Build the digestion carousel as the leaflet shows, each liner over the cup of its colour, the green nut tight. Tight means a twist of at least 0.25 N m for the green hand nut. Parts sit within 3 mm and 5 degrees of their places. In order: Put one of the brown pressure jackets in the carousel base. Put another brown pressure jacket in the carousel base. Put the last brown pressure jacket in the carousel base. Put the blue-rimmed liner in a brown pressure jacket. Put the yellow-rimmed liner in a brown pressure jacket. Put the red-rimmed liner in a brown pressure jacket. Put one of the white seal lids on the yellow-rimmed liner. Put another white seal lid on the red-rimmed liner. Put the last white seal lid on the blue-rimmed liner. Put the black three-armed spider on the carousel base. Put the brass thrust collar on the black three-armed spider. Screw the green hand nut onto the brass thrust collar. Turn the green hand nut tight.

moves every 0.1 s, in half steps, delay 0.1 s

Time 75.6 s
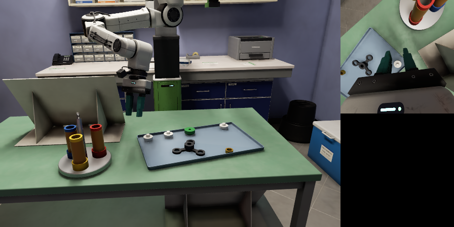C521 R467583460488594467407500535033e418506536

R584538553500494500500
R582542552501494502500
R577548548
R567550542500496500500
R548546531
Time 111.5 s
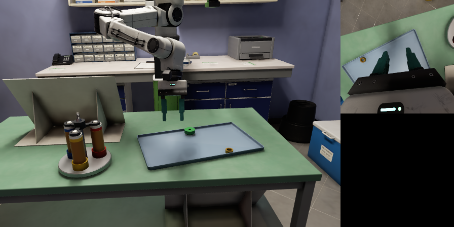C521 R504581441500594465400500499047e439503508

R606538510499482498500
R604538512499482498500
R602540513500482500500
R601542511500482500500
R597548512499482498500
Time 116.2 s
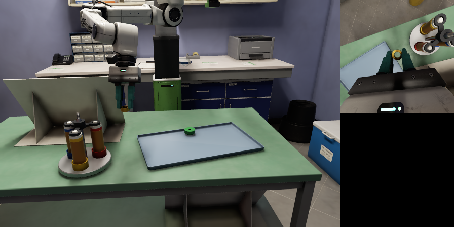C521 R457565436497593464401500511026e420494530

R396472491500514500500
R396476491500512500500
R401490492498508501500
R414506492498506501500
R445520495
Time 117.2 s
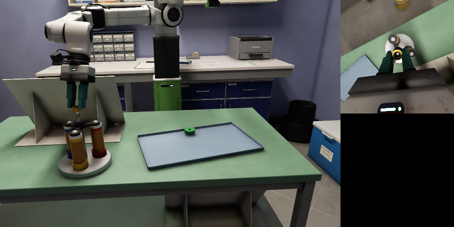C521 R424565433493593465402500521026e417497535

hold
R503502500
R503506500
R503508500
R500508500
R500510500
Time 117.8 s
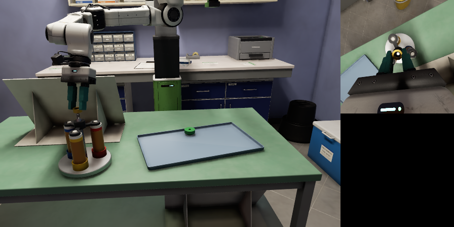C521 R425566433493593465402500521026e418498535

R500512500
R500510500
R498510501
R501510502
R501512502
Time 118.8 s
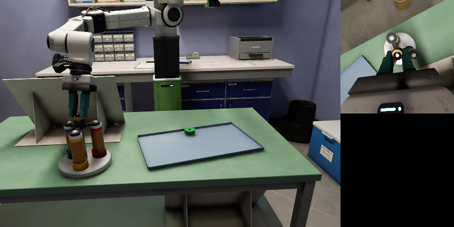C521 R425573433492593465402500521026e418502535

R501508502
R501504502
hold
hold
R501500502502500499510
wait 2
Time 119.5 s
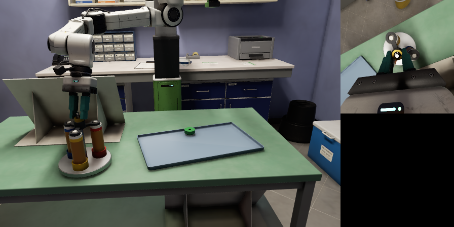C521 R425574433493593465402500521026e418503534

hold
hold
R500500500
R500488500
R503466500
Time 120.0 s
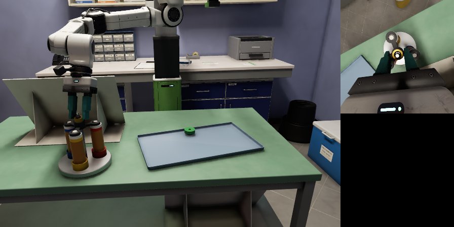C521 R425574434493593465402501521036e418503534

R515454509501498502526
R537458524503496500500
R561476538504492499500
R580496549509486498500
R591512553512484498500
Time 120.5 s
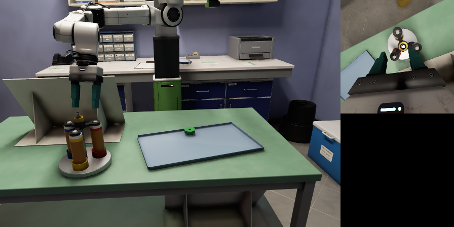C521 R432565438494594466402500519062e417496537

R593522556512482498500
R595528555512482498500
R594532553512482498500
R594532553512482498500
R592532551512482498500
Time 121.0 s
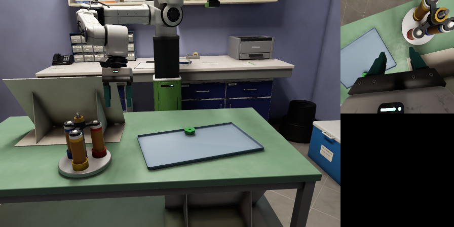C521 R457571452499597475400500503062e417495536

R592534551511482501500
R592534551511482501500
R592534551511482501500
R591536550511482501500
R591536550511482501500
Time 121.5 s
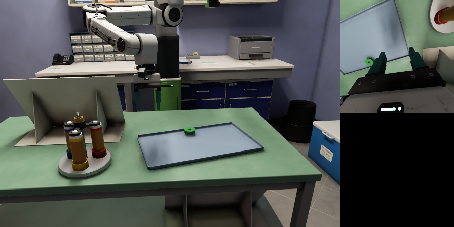C521 R484581467502599486401500485062e424499525

R590538548511482501500
R590538548511484501500
R588542550512484503500
R584548548511484504500
R578554543508484504500
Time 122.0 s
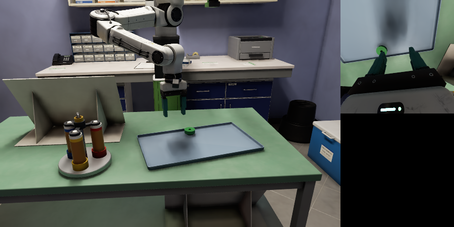C521 R507592480501600497405500469062e437507511

R563552534506490501500
R539546523503494500500
R518532513
R507514505
hold
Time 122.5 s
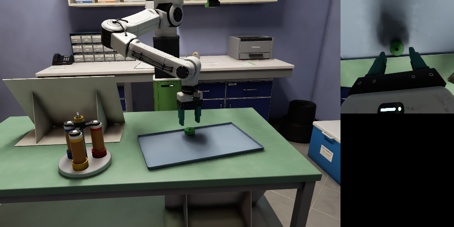C521 R519603486500600500407500463062e445514506

hold
hold
R500512500
R500526500
R498536501
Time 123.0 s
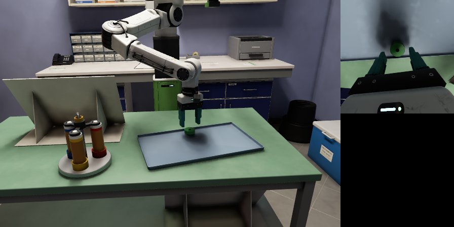C521 R519606486500600500407500463062e445516506

R498536501
R500530500
R500520500500500500472
R500510500
R500506500
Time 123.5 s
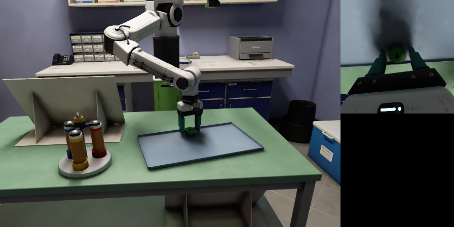C521 R519613486500600500407500463062e446520506

hold
hold
hold
hold
hold
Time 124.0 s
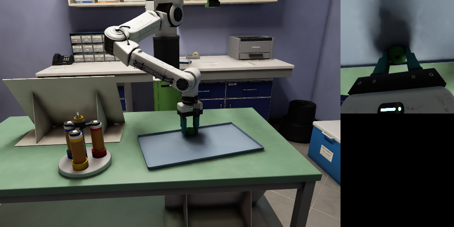C521 R519614486500600500407500463045e447520506

hold
R496478498e491494505
R487456493500496500500
R460440478500482500500
R436436464500468500500
R422438457500454500500
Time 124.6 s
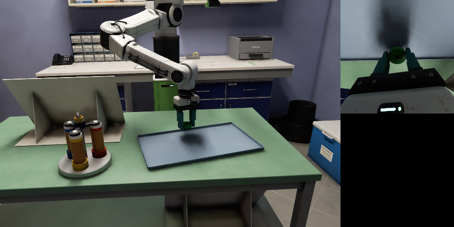C521 R513604483500600500411500455045e443515508

R418442453500442500500
R416444452500438500500
R416444452500438500500
R416446452500436500500
R414448451500436500500
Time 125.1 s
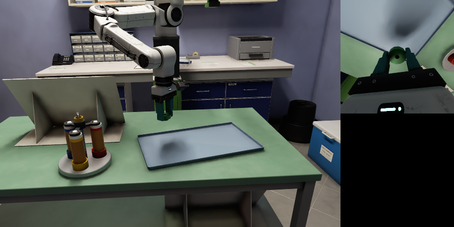C521 R489588470500600500451500413045e430497518

R413448452500436500500
R411448453500438500500
R413450452500438500500
R413452452500436500500
R412452450498436501500
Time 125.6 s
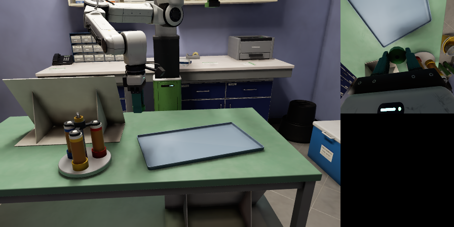C521 R468576458501600500500500400045e425492523

R410454452498436501500
R412456450498436501500
R410458449500436500500
R409462447501438502500
R408470449500440503500
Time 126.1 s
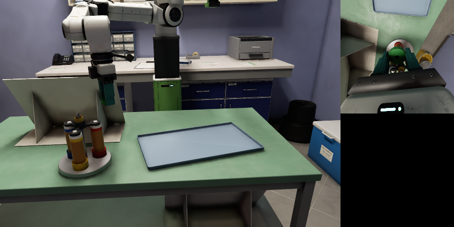C521 R442563443501600501559500420045e425490523

R413482452498450501500
R422496457498464501500
R448516470498480501500
R473528486
R492522496500498503500
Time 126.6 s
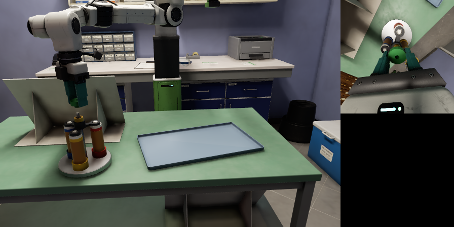C521 R425563434501600500579499439045e430494517

hold
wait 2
R500500500
R499502498
R499506498
R500510500
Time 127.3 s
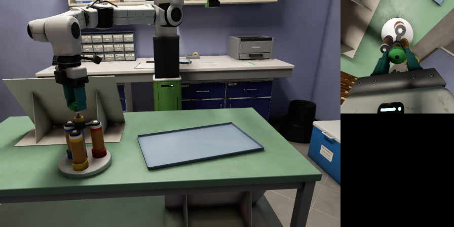C521 R425565434500600500579500439045e431496516

R500510500
R500510500
R500510500
R501510502
R501510502
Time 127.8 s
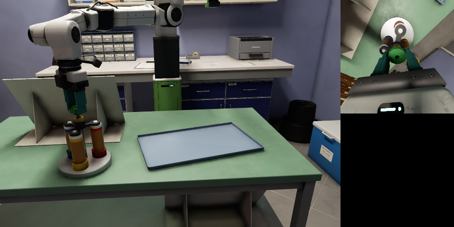C521 R425568434500600500579500439045e432497515

R500508500
hold
hold
R500500500500546500500
R500500500500592500500
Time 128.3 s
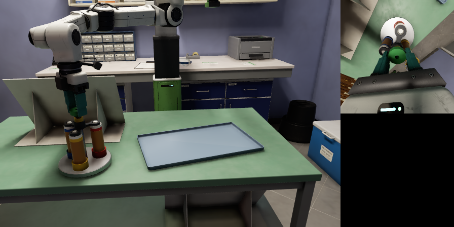C521 R425569434500600500579500439045e432498515

R500500500500612500500
R500500500500614500500
R500500500500614500500
R500500500500614500500
R500500500500614500500
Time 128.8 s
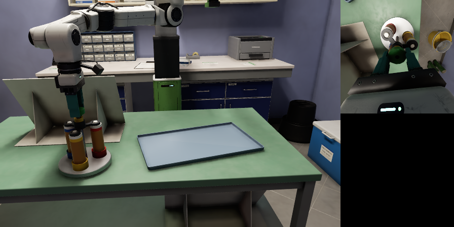C521 R425569434500600500487500401045e432498515

R501500502500614500500
R501500502500614500500
R501500502500614500500
R500500503500614500500
R501500502500614500500
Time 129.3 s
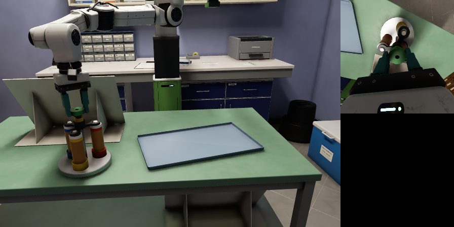C521 R425569434500600500412500452045e432497515

R501500502500616500500
R501500502500616500500
R501500502500614500500
R501500502500614500500
R501500502500614500500
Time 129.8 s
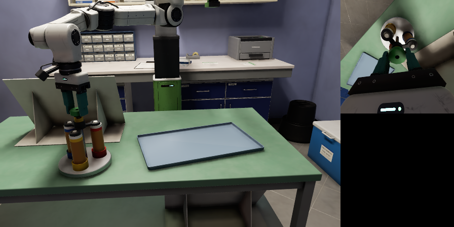C521 R424569434500600500415500552045e432496515

R501500502500614500500
R501500502500614500500
R501500502500614500500
R501500502500614500500
R501500502500614500500
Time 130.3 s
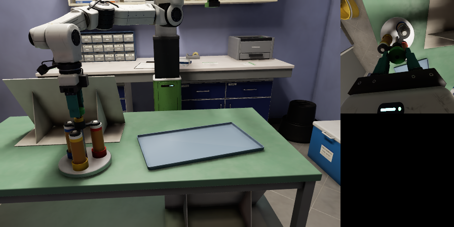C521 R424570434500600500502500600045e432496515

R501500502500614500500
R501500502500614500500
R501500502500614500500
R501500502500606500500
R500500500500568500500
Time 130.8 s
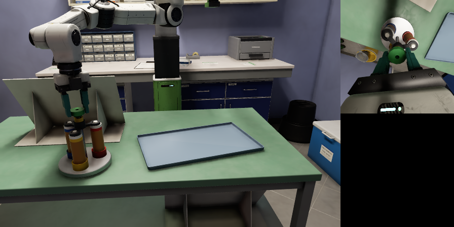C521 R424570434500600500592500540045e432494515

R500500500500526500500
hold
hold
R501500502500500500510
R501500502500500500509
hold
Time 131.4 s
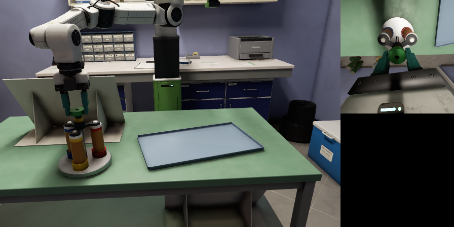C521 R424570434500600500598500520045e432494515

R500500500
R498500501500494500500
R500500500500456500500
R500498500500414500500
R500498500500392500500
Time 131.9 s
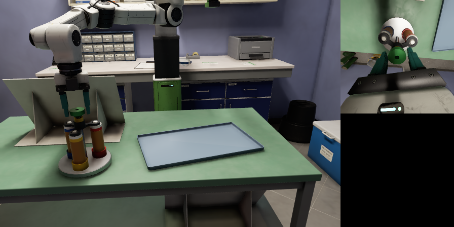C521 R425570434500600500587500550054e432495515

R498498501500388500500
R500500500500388500500
R500500500500388500500
R500500500500388500500
R500498500500388500500
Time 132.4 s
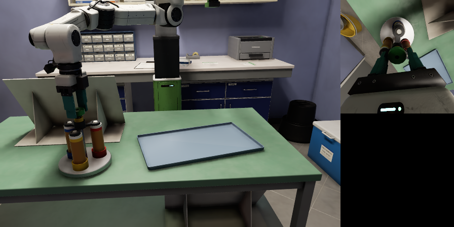C521 R424570434500600500503500600054e432496515

R501498502500388500500
R501500502500388500500
R500500500500388500500
R500500500500388500500
R500498500500388500500
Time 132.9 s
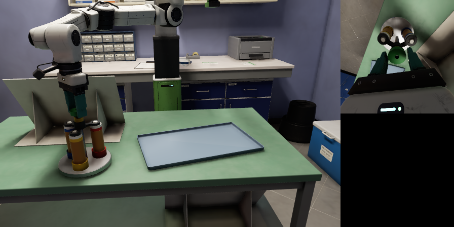C521 R425570434500600500422500563054e432497515

R500498500500388500500
R500500500500388500500
R500500500500388500500
R500498500500388500500
R500498500500388500500
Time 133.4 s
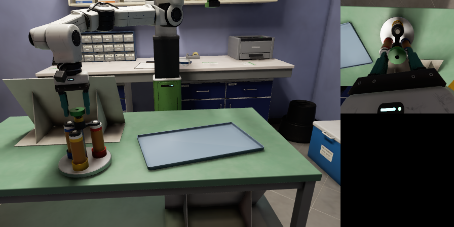C521 R424570434500600500406500466054e432498515

R501500502500388500500
R501500502500388500500
R500500500500388500500
R500500500502388499500
R500500500502388499500
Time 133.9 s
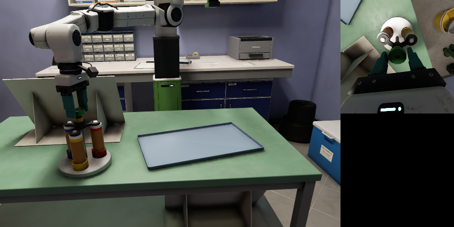C521 R425570434500600500481500402054e432498515

R500498500500388500500
R500498500500388500500
R500498500500394500481
R501500502500420500500
R501500502500452500500
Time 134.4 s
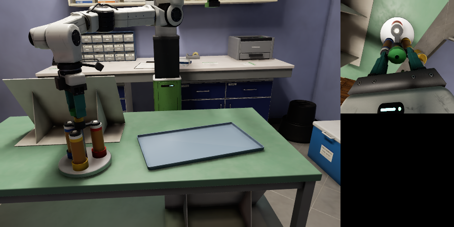C521 R425570434500600500575500433054e431499516

R500500500500478500500
hold
hold
hold
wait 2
R500498500500546500500
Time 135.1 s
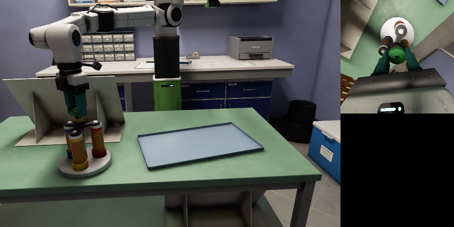C521 R425570434500600500581500441044e432499515

R500498500500592500500
R501498502500612500500
R501498502500614500500
R500498500500614500500
R500498500500614500500
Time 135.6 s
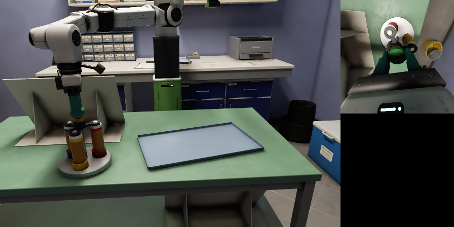C521 R425570434500600500510500400044e432499515

R500498500500614500500
R500498500500616500500
R500498500500616500500
R501498502500614500500
R501498502500614500500
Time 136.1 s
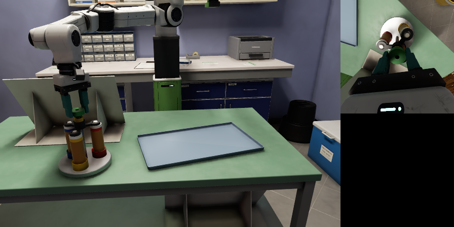C521 R425570434500600500425500434044e432498515

R501498502500614500500
R500498500500614500500
R500498500500614500500
R501498502500614500500
R501498502500614500500
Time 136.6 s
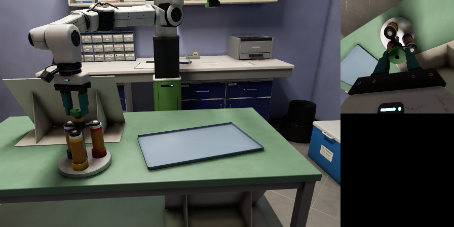C521 R425570434500600500405500531044e432498515

R501498502500614500500
R501498502500614500500
R501498502500614500500
R501498502500614500500
R501498502500614500500
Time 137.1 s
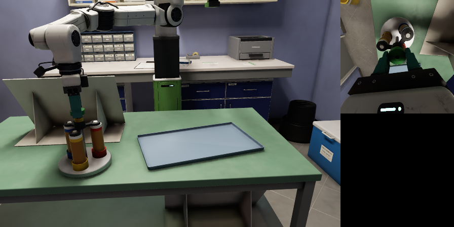C521 R424570434500600500479500598044e432497515

R501498502500614500500
R501498502500614500500
R501498502502614499500
R501498502502616499500
R501498502500608500500
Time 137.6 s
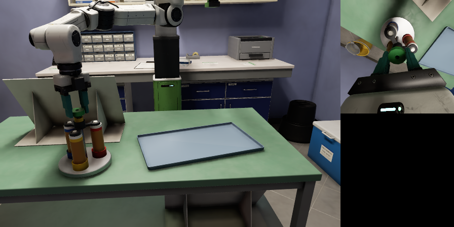C521 R424570434500600500574500567044e432496515

R501498502500568500500
R500498500502526499500e505490496
hold
hold
hold
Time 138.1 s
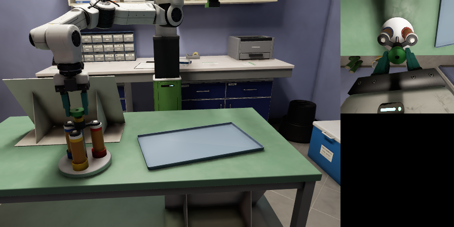C521 R424570434500600500598500522044e432494514

R501498502500500500510
hold
hold
hold
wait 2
R498500501500492500500
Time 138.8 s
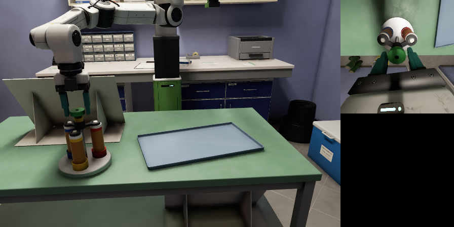C521 R425570434500600500598500522054e432494515

R498500501500454500500
R500500500500414500500
R500500500500392500500
R500500500500388500500
R500498500500388500500
